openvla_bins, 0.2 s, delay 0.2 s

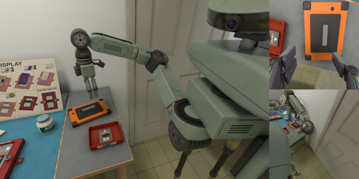R -215 10 630, -1 85 52, -55 -44 71, 70. Base. Camera 495, 1 -85 -52

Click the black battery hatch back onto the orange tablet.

done
